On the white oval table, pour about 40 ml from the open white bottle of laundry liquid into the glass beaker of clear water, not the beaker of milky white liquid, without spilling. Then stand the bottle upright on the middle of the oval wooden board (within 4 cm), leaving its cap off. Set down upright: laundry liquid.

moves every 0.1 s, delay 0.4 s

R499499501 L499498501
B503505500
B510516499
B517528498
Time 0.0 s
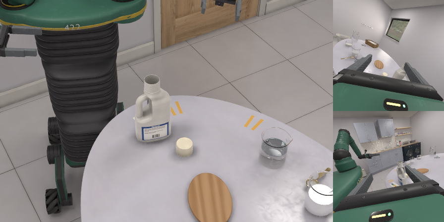C543 R398756606600507504504498400110e336679633 L548756645488507401402481510110e517683709

B522536498
B523538498
B519531498
B510517499
hold
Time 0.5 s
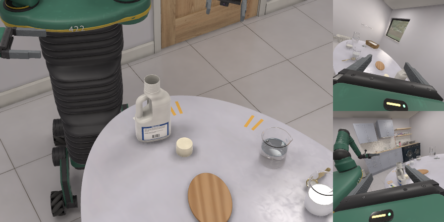C543 R404756603600506503503498400110e343679630 L555754641488507401402482510110e523683706

hold
hold
hold
hold
hold
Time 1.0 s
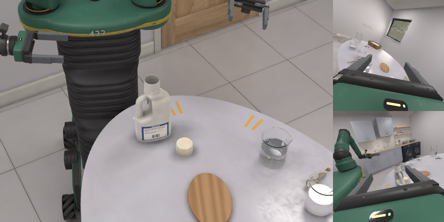C543 R419756598600508503503498400110e357679625 L570756636488507401403481511110e537683699

hold
hold
hold
hold
L495501498500502499500
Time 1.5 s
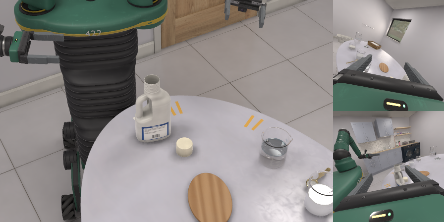C543 R418756598600507503503498400110e356679625 L569756635488507401402481511110e537683700

L491504494500505499500
L486508490500508498500
L481512486500511497500
L475516481501514496500
L471520477501517496500
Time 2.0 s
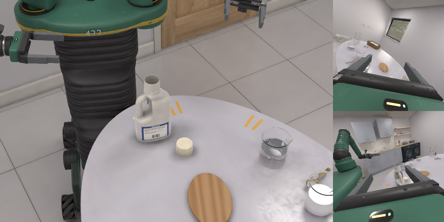C543 R417756598600507503503498400110e356679625 L567756635486507401402482513110e537684699

L468522476501519495500
L468522475501519495500
L468522475501519495500
L467522476501519495500
L467523477501519494500
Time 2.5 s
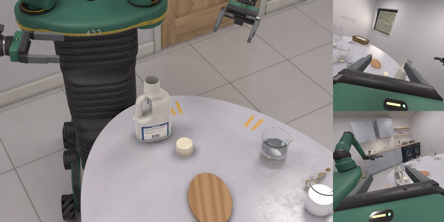C543 R417756598600507503503498400110e356679625 L556765625463509407407487535110e543689694

L468523477502519494500
L469522477502519495500
L469522477501519495500
L469523477501519494500
L469523478501519494500
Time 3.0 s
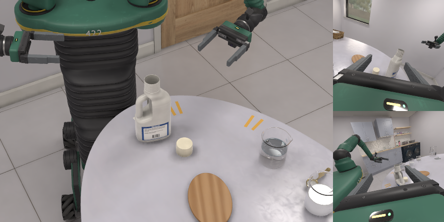C543 R417756598600507503503498400110e356679625 L540777612435515425424494565110e549698682

L470522478501519495500
L472520479501518495500
L477517483501514495500
L482513488501511496500
L486509492500508497500
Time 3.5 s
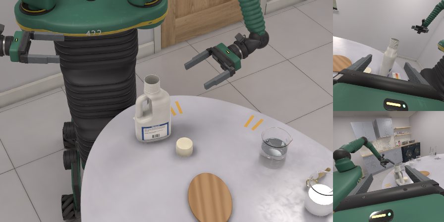C543 R417756598600507503503498400110e356679625 L524790600415523452451499587110e551708664

L490505494500505498500
L494502497500502499500
hold
hold
L500498501
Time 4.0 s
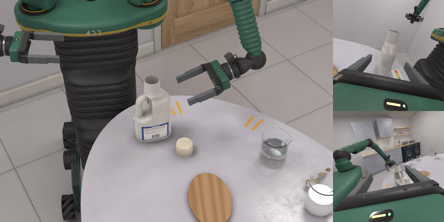C543 R417756598600507503503498400110e356679625 L515798592408529472471500596110e548716649

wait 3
L499497501
hold
hold
L500498501
hold
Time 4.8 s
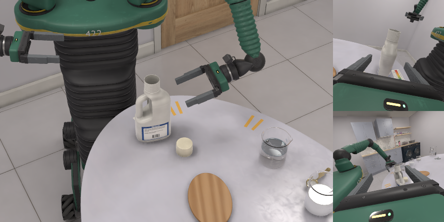C543 R417756598600507503503498400110e356679625 L514799592408529473472500596110e547716648

hold
L496501500
L493505499
L487511497
L482517495
L476523492
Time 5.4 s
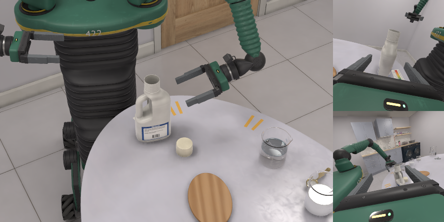C543 R417756598600507503503498400110e356679625 L514798592408529473472500596110e547716648

L472527491
L471526491
L471523491
L471517492500500499500
L471512492
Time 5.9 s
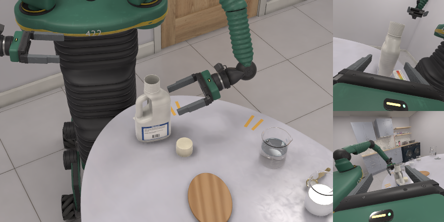C543 R417756598600507503503498400110e356679625 L506807589408529474472500596110e547721645

L474509493
L476507495
L483504496
L489501498
L495500500
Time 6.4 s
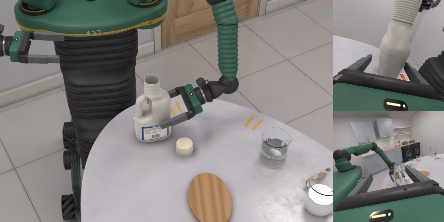C543 R417756598600507503503498400110e356679625 L491818584408529474473500596110e544729639

hold
hold
L500499501500500500460
L500499500500500500460
L499498501500500500460
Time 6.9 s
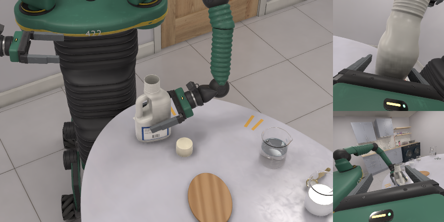C543 R417756598600507503503498400110e356679625 L484820582408529474473500596110e542730636

L499498501500500500460
L500498500500500500460
L500498500500500500490
L500498500500500500490
L500498500500500500490
hold
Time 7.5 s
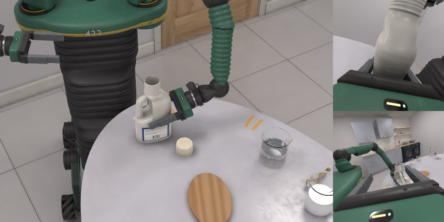C543 R417756598600507503503498400110e356679625 L484820582408529474473500596075e542730636

hold
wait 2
L500493501
L500486501
L499473501
L501462501500499501500
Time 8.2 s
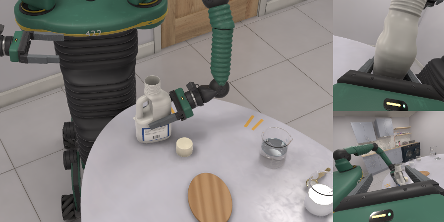C543 R417756598600507503503498400110e356679625 L484820582408529474473500596075e542730636

L510454498502496503500
L521455495505493505500
L531468492507489508500
L537483490508486509500
L540493490509485510500
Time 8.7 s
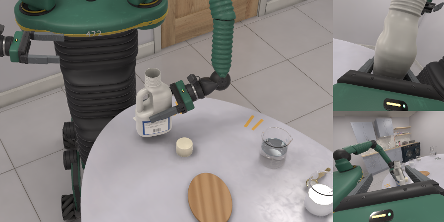C543 R417756597600507503503498400110e356679625 L485810582408529473471499596075e542722638

L541497489510485509500
L540499489510485509500
L540498489510485509500
L539498490510485509500
L540499490510485509500
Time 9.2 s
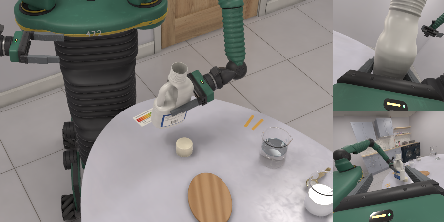C543 R417756598600507503503498400110e356679625 L503799577412522457453480586075e545717645

L540499490510485509500
L541499489510485510500
L541499490510485510500
L540499490511485509500
L537501491511485510500
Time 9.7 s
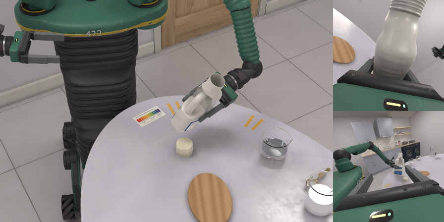C543 R418756598600507503503498400110e356679625 L525800571423518439438456566075e549723649

L533503492511487511500
L527508494511489513500
L520511496510491515500
L508515499509494516500
L500517501508497516500
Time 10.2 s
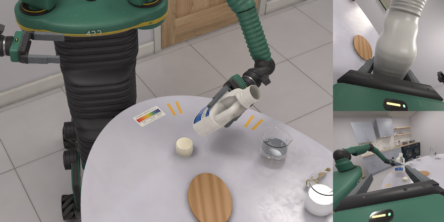C543 R418756598600507503503498400110e356679625 L545802565437518424435435538075e551728652

L495516502507499515500
L495512503505500512500
L496507502503499508500
L497502502502499506500
L497499501
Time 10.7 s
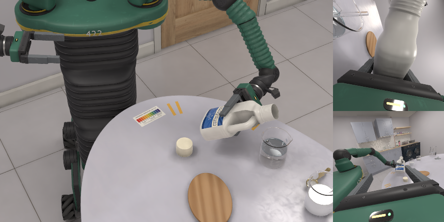C543 R418756598600507503503498400110e356679625 L552811564441515421452414519075e551740651

hold
L498496501
hold
hold
hold
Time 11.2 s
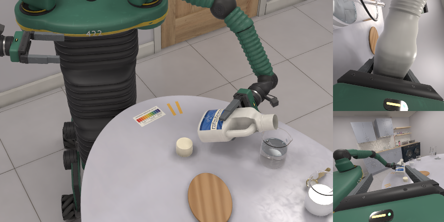C543 R418756598600507503503498400110e356679625 L551815564440512421462409515075e550749651

hold
L498494502
hold
hold
hold
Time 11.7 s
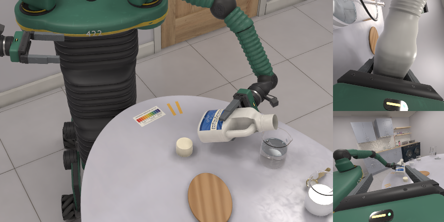C543 R418756598600507503503498400110e356679625 L551815564440512421462409515075e550749651

hold
L497495502501500502500
L497493502501500503500
L497490502502500505500
L497488502502500507500
L496487502503500508500
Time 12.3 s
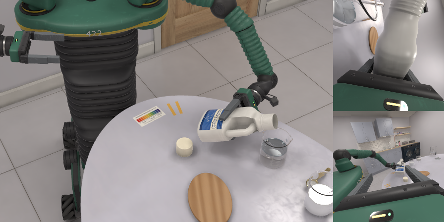C543 R418756598600507503503498400110e356679625 L551815564440512421462409515075e550748651

L496487502503500508500
L497488502503501508500
L498489502502501507500
L498491502501500505500
L498491501501499504500
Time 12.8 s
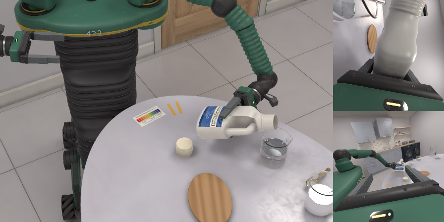C543 R418756598600507503503498400110e356679625 L550812565439510421470405512075e551747651

hold
L498494502501500502500
hold
L499495501
hold
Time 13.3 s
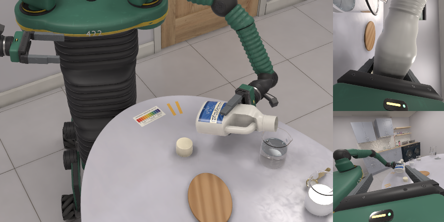C543 R418756598600507503503498400110e356679625 L550809565438506422480402508075e551746651

hold
hold
hold
hold
hold
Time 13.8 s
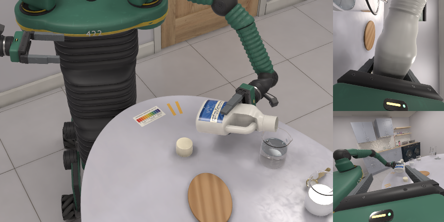C543 R418756598600507503503498400110e356679625 L550808565438506422482402507075e551746651

L498494502500500502500
L498492502501500503500
L498493501501500503500
L499494501
hold
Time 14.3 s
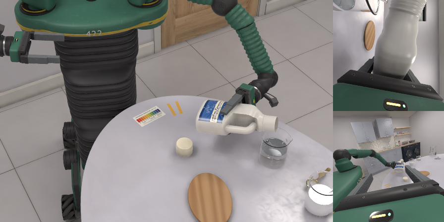C543 R418756598600507503503498400110e356679625 L550808565438506422482402507075e551746651

hold
hold
hold
hold
hold
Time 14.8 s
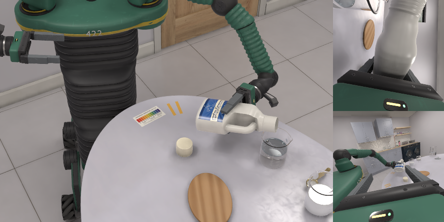C543 R418756598600507503503498400110e356679625 L550807565438505422485401506075e551746651

L498493501500500501500
L498491501501500503500
hold
L499494502
hold
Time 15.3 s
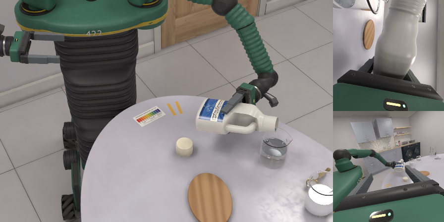C543 R418756598600507503503498400110e356679625 L550807565438505422485401506075e551746651

hold
hold
hold
hold
L498496501
